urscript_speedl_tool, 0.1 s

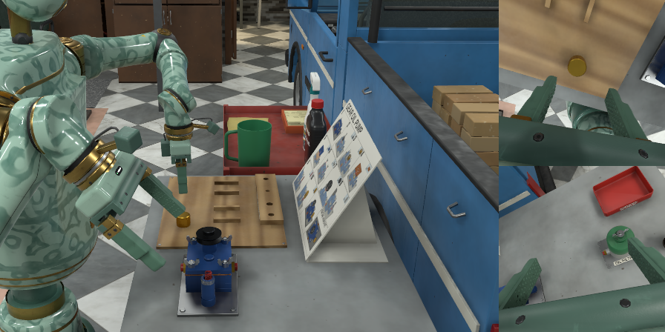R -110 418 719, 68 73 0, -12 12 -99, 110. L -158 641 1349, 3 100 -1, 14 -1 -99, 62. Base. Camera 763, 0 40 92, 100 -1 0

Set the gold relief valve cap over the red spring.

speedl(in_tool([0.000, 0.000, 0.000, 0.00, 0.00, 0.00]), a=5) # right
rq_move(0) # right
speedl(in_tool([-0.005, -0.005, 0.173, 0.06, 0.01, -0.66]), a=5) # left
rq_move(110) # left
set_base([0.000, 0.000, 0.00])
